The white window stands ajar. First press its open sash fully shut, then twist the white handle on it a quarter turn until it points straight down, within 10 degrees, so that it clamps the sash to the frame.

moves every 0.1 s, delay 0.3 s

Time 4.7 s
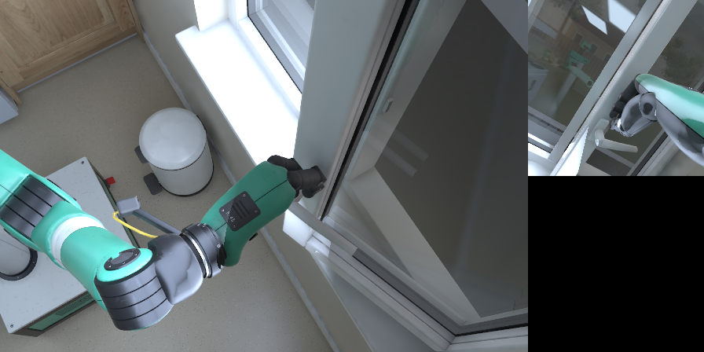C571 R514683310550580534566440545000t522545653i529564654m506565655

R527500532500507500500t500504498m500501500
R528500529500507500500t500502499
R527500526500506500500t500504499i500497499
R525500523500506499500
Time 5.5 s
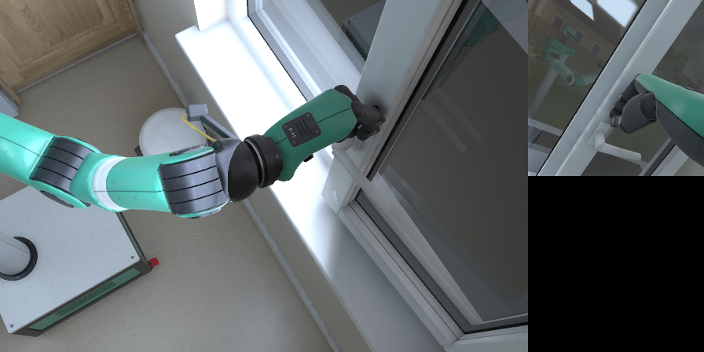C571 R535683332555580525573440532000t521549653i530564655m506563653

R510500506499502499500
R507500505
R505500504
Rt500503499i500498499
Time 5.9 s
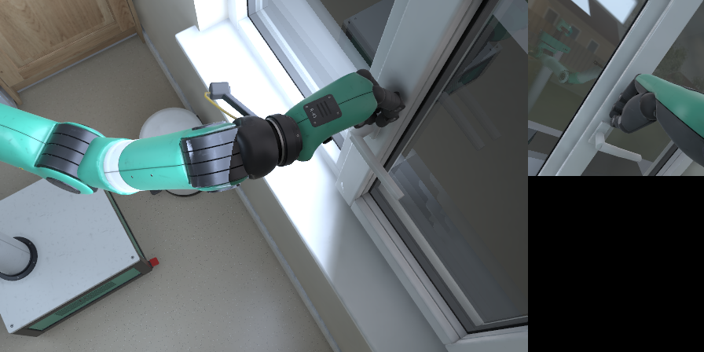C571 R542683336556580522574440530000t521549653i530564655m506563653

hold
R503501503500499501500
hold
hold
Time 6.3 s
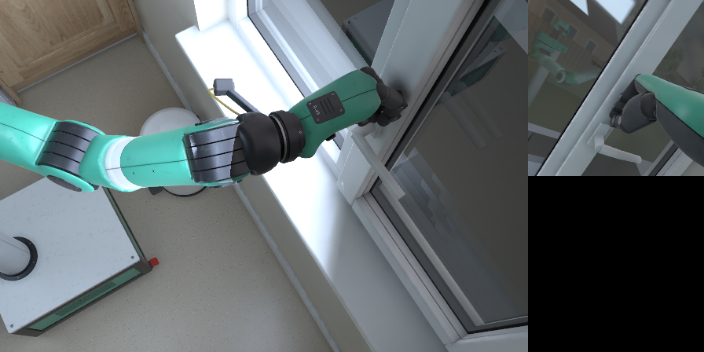C571 R543683337557579522574439529000t521549654i530564654m506559652

Rt501504499
Rt501505499i500498500
hold
Rt500504499
Rt500503499i500499499
hold
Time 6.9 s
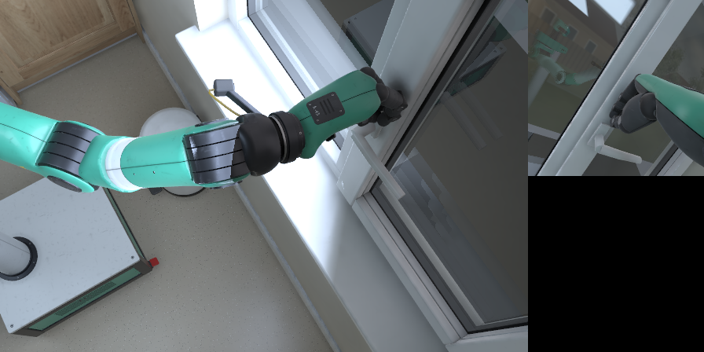C571 R543683337557579522574439528000t521548654i530564655m506559652

hold
Rt500504499
hold
Rt500505499
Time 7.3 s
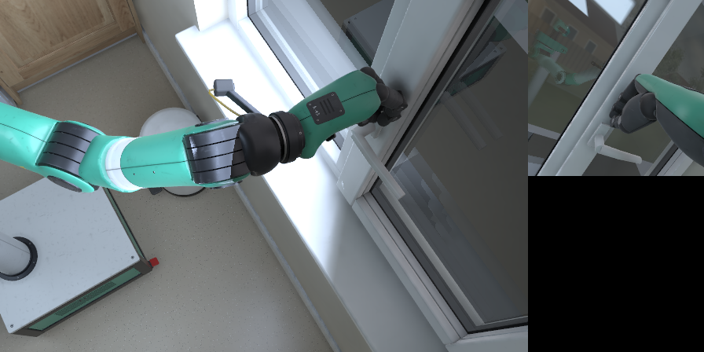C571 R543683337557579522574439528000t521549654i530564654m506559652

hold
Rt500504499
Ri500499500
Rt500503499
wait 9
R498502494500499501500
R494503483502500499500
R494505471503501498500t500504498
R498508464503501497500i500498499
R504513464504500496500t501504499
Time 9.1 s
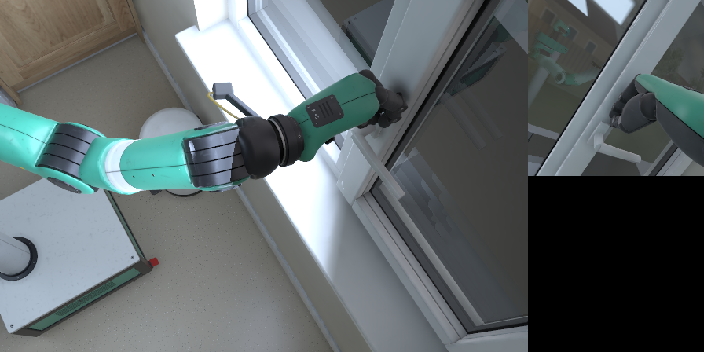C571 R542683335558579523573438528000t521549654i530564655m506562653

R508518467504500496500
R510520477503501496500
R510520488502501496500i500497499
R508517495502501497500
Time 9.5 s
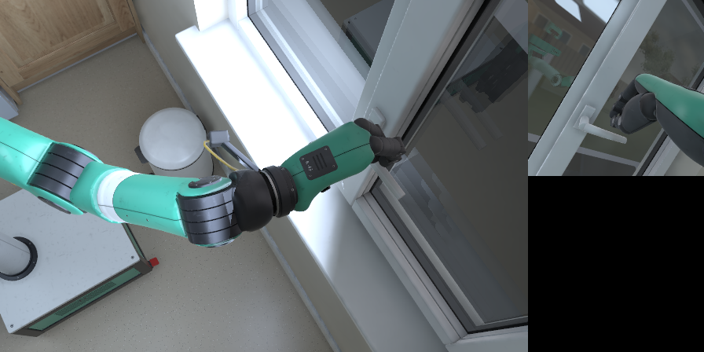C571 R543688320562574526570433524000t521550653i530564654m506563654

R505512498
R504508502t501506498i499494499m500496500
hold
hold
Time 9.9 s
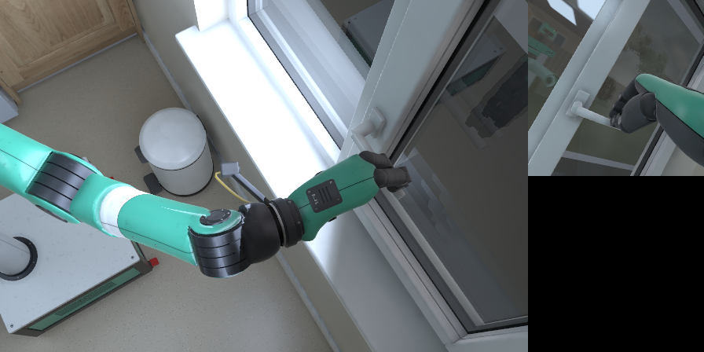C571 R546695315566570528567429521000t521549653i530564654m506563654

hold
R506511503505500504500
R509517503511500507500
R510524504514500509500
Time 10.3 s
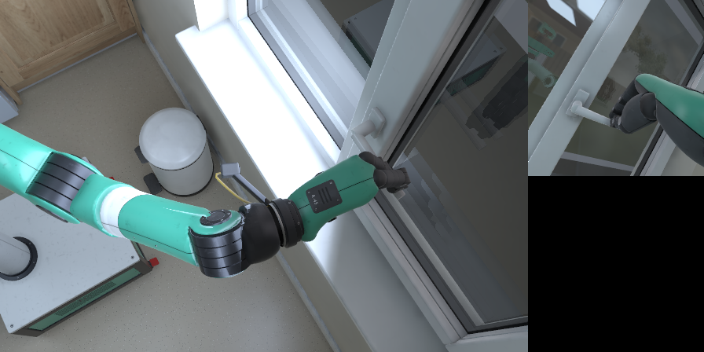C571 R546695315566569528566428521000t521548654i529562655m506562654

R510531505516499511500m500498500
R509536507518499513500
R507536509518499513500
R506535512518499513500
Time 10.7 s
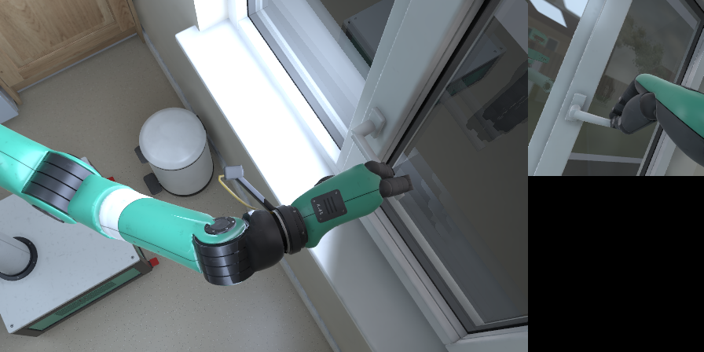C571 R547696314561569538572431510000t520547654i529562655m506562653

R505534514518499513500
R503533516518499513500
R502532518518498512500
R501531521518498512500
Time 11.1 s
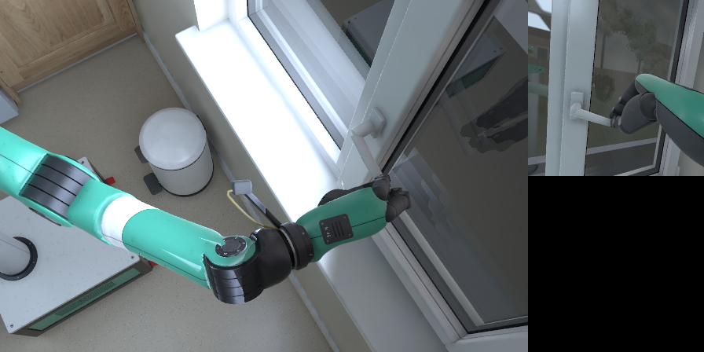C571 R547704315551566555581442494000t520548653i529562655m506562653

R500529522518499513500
R499527524518498513500
R498526526518498512500
R497523528518498512500
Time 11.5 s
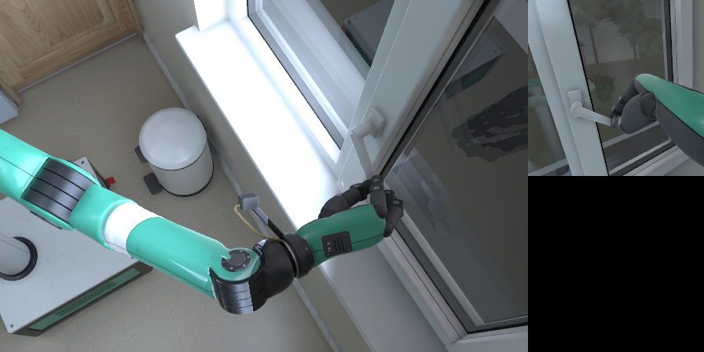C571 R545711317542557571589458481000t520549653i529562655m506563654

R496521529518498512500
R496518530518497512500
R495516532518497511500
R494514533517498511500
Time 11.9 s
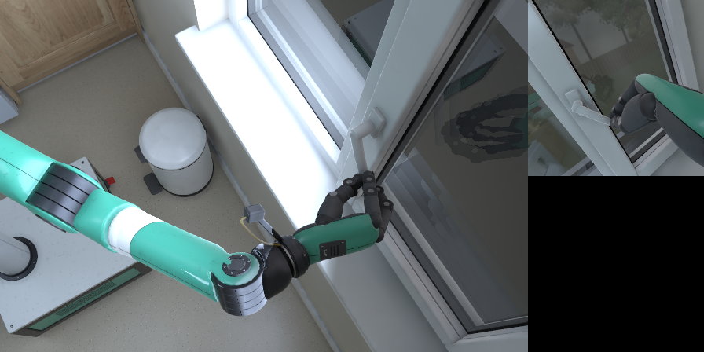C571 R543717321535542584594478472000t520549653i529562655m506563654

R494511534517497511500
R495508532515497510500
R496506530512497508500
R498503527507497505500
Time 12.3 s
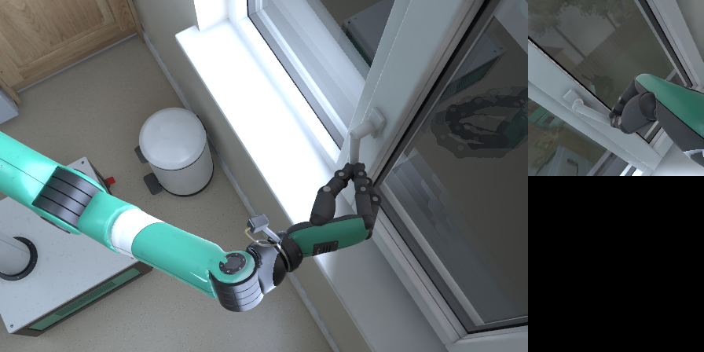C571 R539721326530524592595500469000t520549653i529563655m506563654

hold
hold
R497501504i500497498m500498500
R492501485t501490502i501513503m499513504
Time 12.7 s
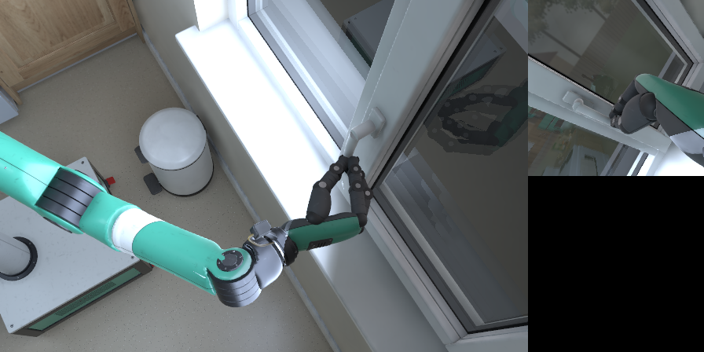C571 R538722329528513595595512471000t520549653i529563655m506563654

R485501466t500462504i501538505m499536505
R477499453t500447501i500562499m500560501
R470499455t501449496m501546498
R467499459i499529494
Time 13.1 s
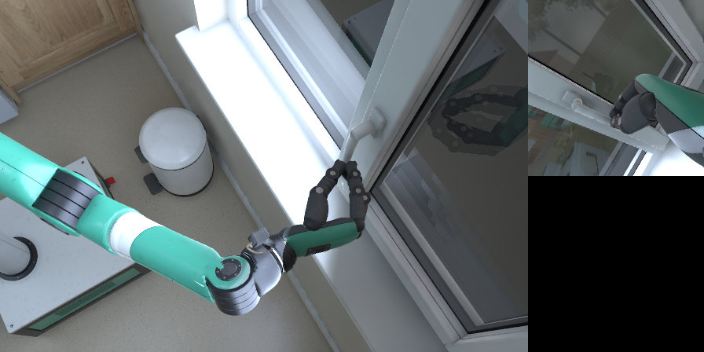C571 R535722325526513596595513473005t521545654i530570657m505570656

R469499468i500510497m500513497
R474500479
R485500490
hold
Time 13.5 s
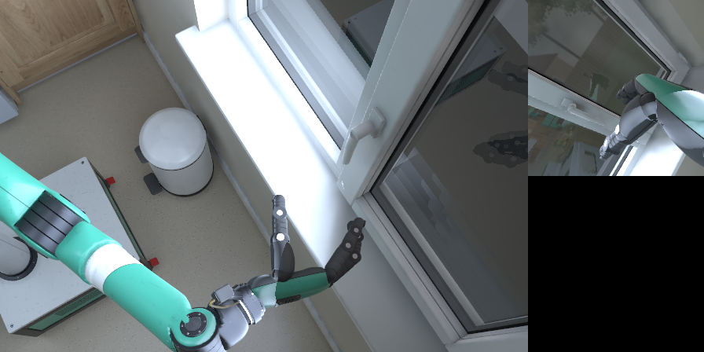C571 R522722306526513596595513472117t522488653i530628654m506624656

R500500501
hold
hold
hold
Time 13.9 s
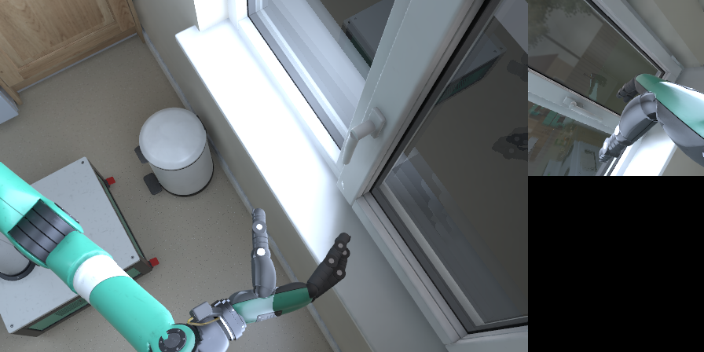C571 R517722302526513596595513473119t522486652i530630653m505630655

hold
hold
hold
hold
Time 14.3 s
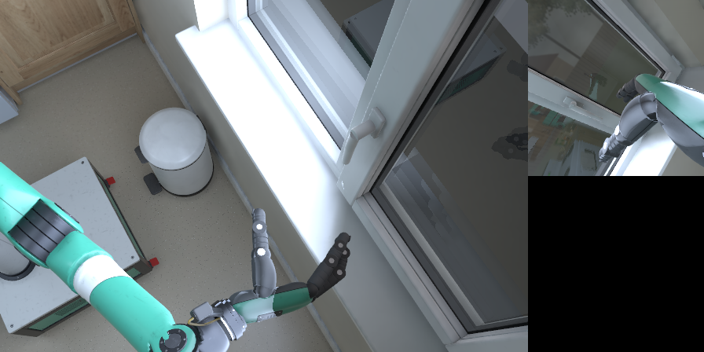C571 R517722302526513596595513473119t522486652i530630653m505630655

hold
hold
hold
hold
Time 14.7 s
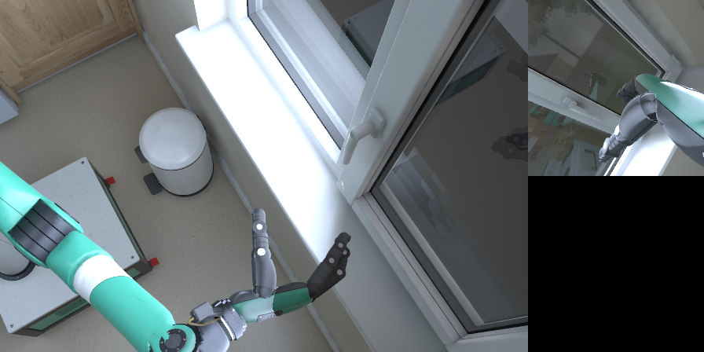C571 R517722302525513596595513473119t522486652i530630653m505630655

done
